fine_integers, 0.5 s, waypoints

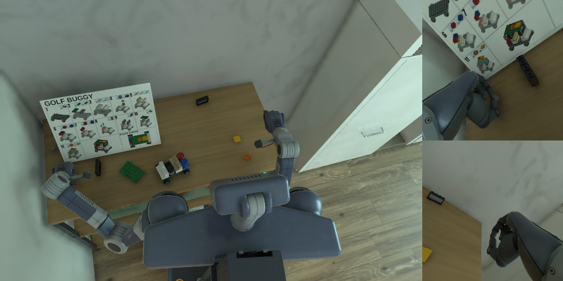R 521 -207 151, 50 0 -87, 86 9 50, 0, tips 17 39 105, 20 51 108, 7 44 67, -10 42 60, -22 40 55. L 333 617 14, 0 0 -100, -96 -27 0, 3, tips 18 -33 106, 18 -59 108, 6 -44 66, -10 -40 58, -21 -40 53. Base. Camera -162 173 1268, 46 -11 -88, -6 -99 9
52060,-20716,15075,18334,19975,4898,0,1725,3946,10545,1999,5112,10776,675,4422,6747,-1001,4156,6039,-2171,4032,5458,33343,61701,1378,-24981,19005,-5,284,1764,-3345,10586,1820,-5895,10788,649,-4363,6557,-954,-4032,5807,-2128,-4004,5265,0,0,0

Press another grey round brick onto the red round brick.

52046,-20724,15078,18331,19973,4900,0,1752,4166,10485,1941,5030,10729,673,4417,6719,-1017,4178,6042,-2080,4009,5410,33286,61740,1402,-24982,19015,0,0,1788,-3870,10304,1946,-5179,10433,649,-4464,6312,-1054,-4155,5685,-2164,-4212,5068,0,1,-2
